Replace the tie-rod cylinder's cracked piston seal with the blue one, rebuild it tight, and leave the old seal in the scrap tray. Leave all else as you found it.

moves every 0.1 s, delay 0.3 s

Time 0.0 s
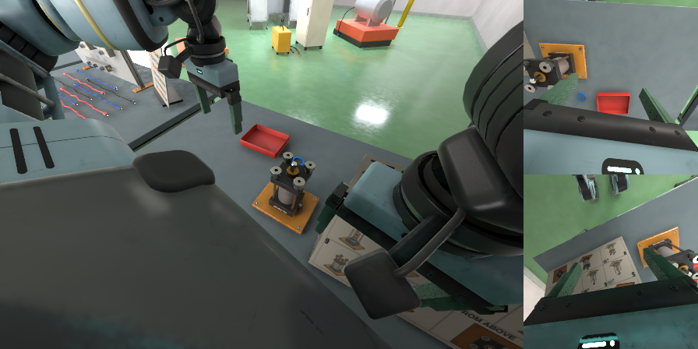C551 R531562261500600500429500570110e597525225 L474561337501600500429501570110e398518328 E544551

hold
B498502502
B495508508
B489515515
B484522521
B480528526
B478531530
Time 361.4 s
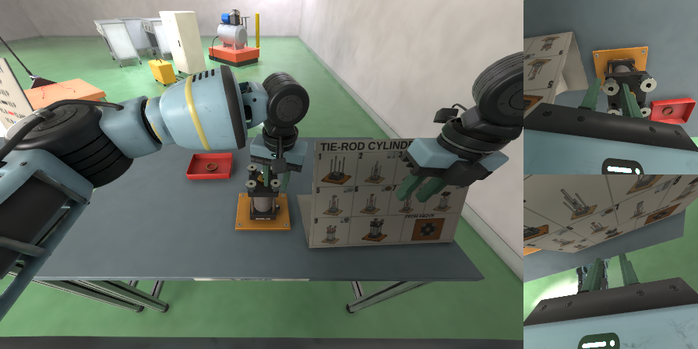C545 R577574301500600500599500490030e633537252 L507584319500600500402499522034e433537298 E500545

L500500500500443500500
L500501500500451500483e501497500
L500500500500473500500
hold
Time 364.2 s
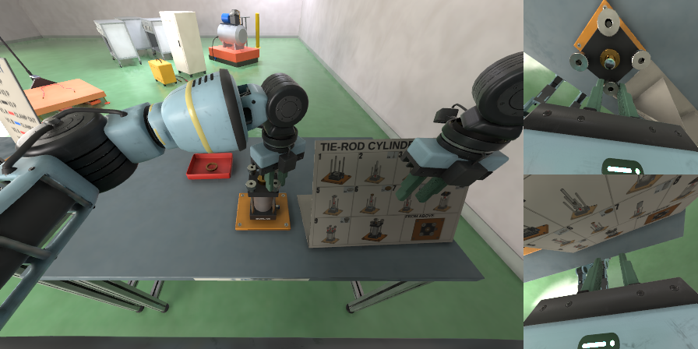C545 R577574301500600500599500490030e633537252 L507585319500600500592500539025e434540298 E500545

L500500501500550500500
L500500501500529500500
L500500501500510500500
hold
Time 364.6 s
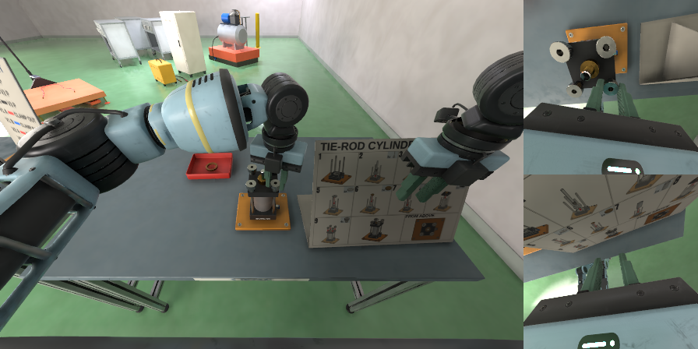C545 R577574301500600500599500490030e633537252 L507584319500600500590500456025e434540298 E500545

hold
L500500501500499500510
hold
hold
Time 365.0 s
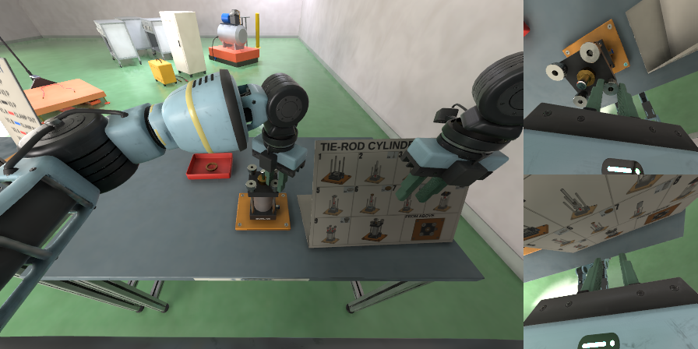C545 R577574301500600500599500490030e633537252 L507585319500600500575500434025e434540298 E500545

hold
L501500499500493500500
L501500499500472500500
L500500500500452500500e499497500
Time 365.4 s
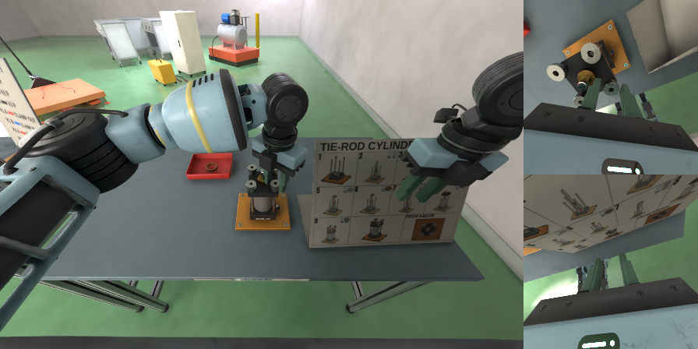C545 R577574301500600500599500490030e633537252 L507585319500600500576500434035e434540298 E500545

L500500500500444500500
L500499500500443500500
L500499500500443500500e500498500
L500500500500443500500
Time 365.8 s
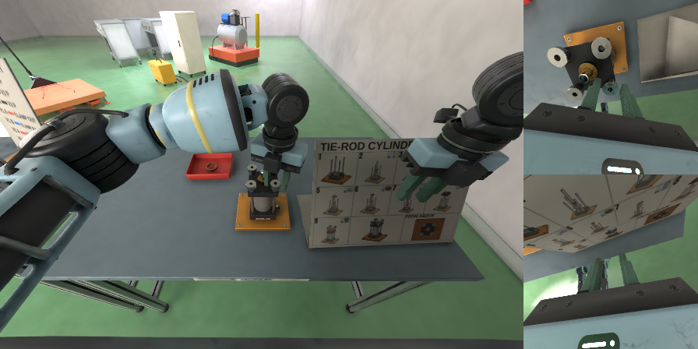C545 R577574301500600500599500490030e633537252 L507584319500600500595500468035e434540298 E500545

L500500500500443500500
L500500500500443500500e501498500
L500500500500443500500
L500500500500443500500
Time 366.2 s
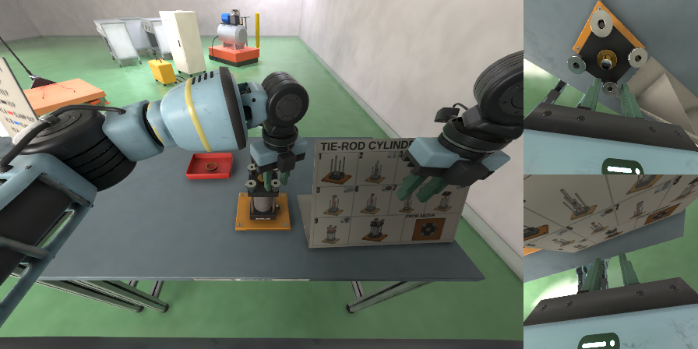C545 R577574300500600500599500490030e633537252 L507584319500600500587500550035e434539298 E500545

L499501500500443500500e500497500
L500500500500443500500
L500500500500443500500
L500501500499443500500e501497500
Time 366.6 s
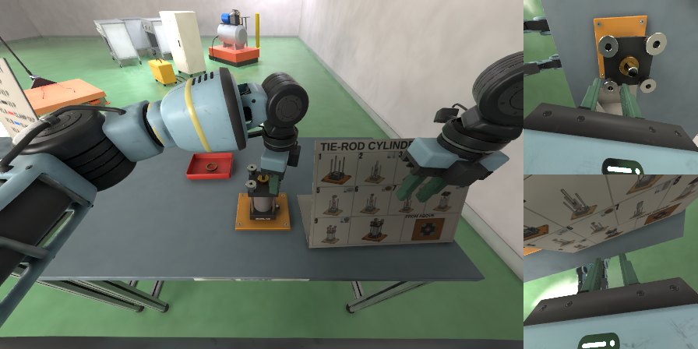C545 R577574301500600500599500490030e633537252 L507584319500600500519500598035e433539298 E500545

L500500500500442500500
L500499500500442500500
L500499500500443500500
L500500500500443500500e498496499
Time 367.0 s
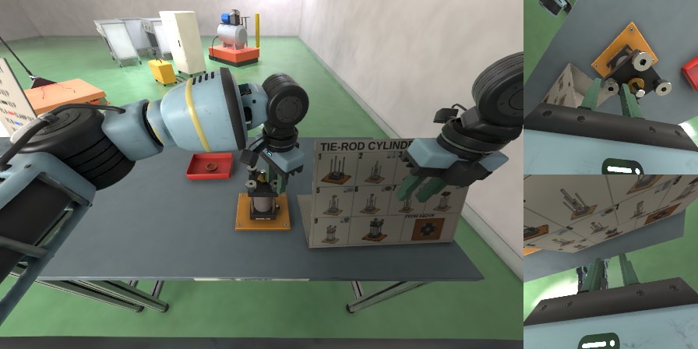C545 R577574301500600500599500490030e633537252 L507585319500600500439500579035e434538298 E500545

L500500500500443500500
L500500500500443500500
L500501500500443500500e500498500
L500500500500443500500
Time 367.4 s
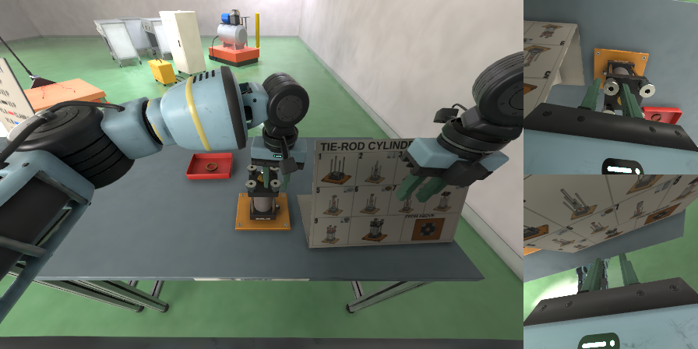C545 R577574301500600500599500490030e633537252 L507585319500600500400500505035e434537298 E500545

L500499500500448500483
L500500500500469499500
hold
L500500501500499500500
